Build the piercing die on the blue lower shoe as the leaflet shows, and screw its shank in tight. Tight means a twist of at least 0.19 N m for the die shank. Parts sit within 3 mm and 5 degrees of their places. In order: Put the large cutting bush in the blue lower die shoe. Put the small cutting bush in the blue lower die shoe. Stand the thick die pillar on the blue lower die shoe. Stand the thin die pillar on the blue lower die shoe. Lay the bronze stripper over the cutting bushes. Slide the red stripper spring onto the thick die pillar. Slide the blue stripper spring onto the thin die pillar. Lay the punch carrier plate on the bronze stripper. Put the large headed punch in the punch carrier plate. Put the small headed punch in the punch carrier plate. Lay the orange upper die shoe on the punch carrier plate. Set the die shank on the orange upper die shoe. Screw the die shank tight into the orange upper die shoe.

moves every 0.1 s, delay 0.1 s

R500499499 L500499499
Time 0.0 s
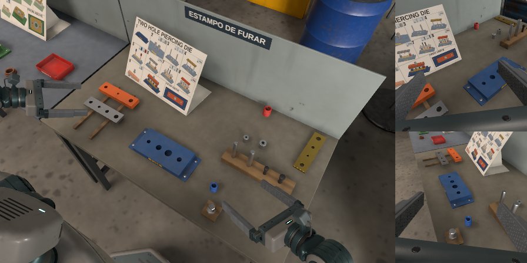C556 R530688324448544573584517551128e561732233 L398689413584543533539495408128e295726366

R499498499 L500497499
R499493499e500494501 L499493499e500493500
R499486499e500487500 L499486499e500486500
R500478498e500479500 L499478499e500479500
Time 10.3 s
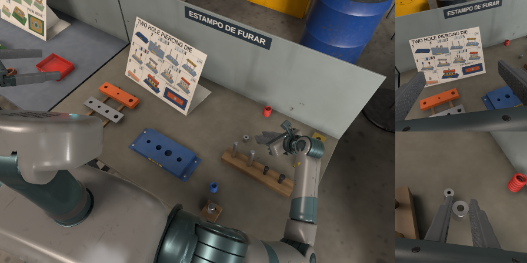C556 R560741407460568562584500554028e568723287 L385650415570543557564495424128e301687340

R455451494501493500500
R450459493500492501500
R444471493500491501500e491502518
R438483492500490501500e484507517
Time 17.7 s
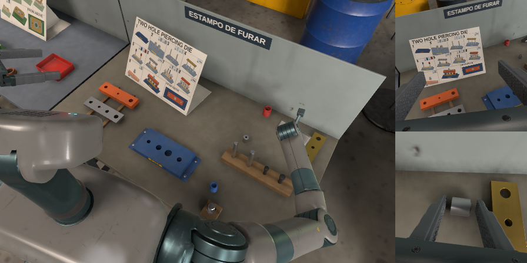C556 R608760421544575549575500434051e580707303 L385650415570543557564495424128e301687340

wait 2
R500500499500500500464
hold
R500499499
hold
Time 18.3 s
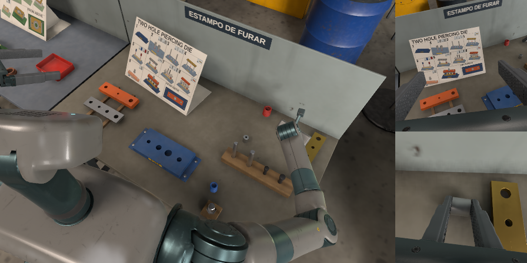C556 R608761421544575549575500434031e580707303 L385650415570543557564495424128e301687340

hold
R499495498
R497491497
R492483492
R487479487
R479481481
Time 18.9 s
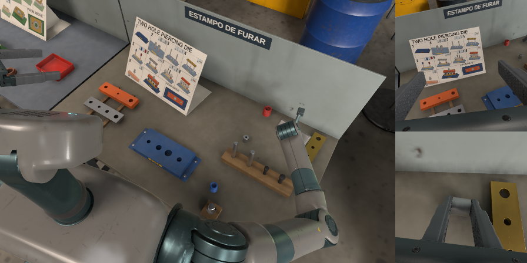C556 R607758421544576549575500434032e581706302 L385650416570543557564495424128e301687340

R475489478e510495485
R475501478e514489487
R478510481e517483491
R485516486e515482496
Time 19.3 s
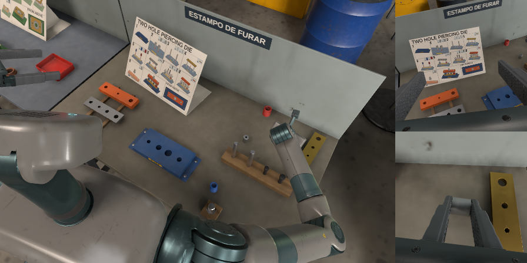C556 R599754414544575549575500434032e584705297 L385650415570543557564495424128e301687340

R491516490e513484500
R495512494e509488502
R498508496500500501520e505493502
Re502496502
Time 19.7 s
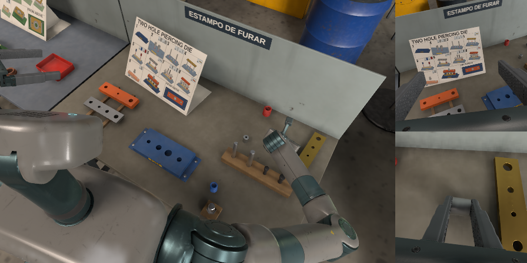C556 R595760410544575549575500433032e589699296 L385650415570543557564495424128e301687340

hold
hold
hold
hold
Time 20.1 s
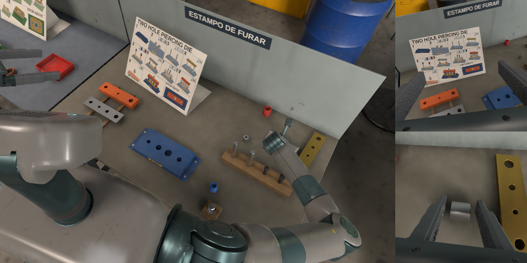C556 R595760410544576549575500433052e590698296 L385650415570543557564495424128e301687340

hold
hold
hold
hold
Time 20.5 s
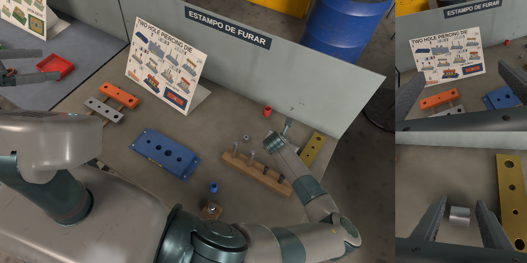C556 R595760410543576549575500433052e590698296 L385650415570543557564495424128e301687340

hold
hold
hold
R500494499
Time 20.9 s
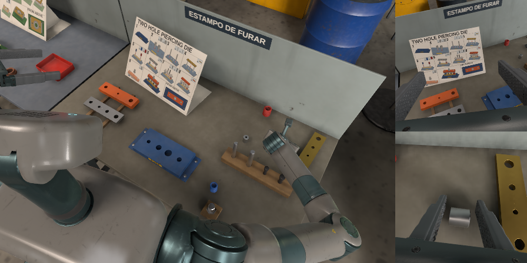C556 R595760410543576549575500433052e590698296 L385650415570543557564495424128e301687340

R500488499500499500500
R499480500499498501500
R497477500497495502500
R494478502493490505500
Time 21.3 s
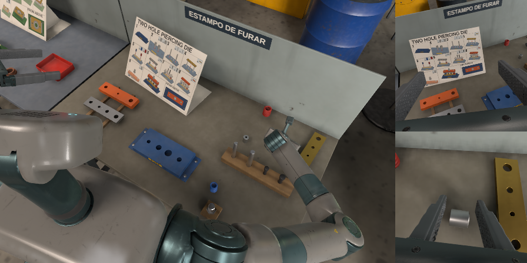C556 R594756410542576549576500435052e591697296 L385650415570543557564495424128e301687340

R491483503489485507510
R489489504485480509500
R487494503483477510521
R486496503481476509500
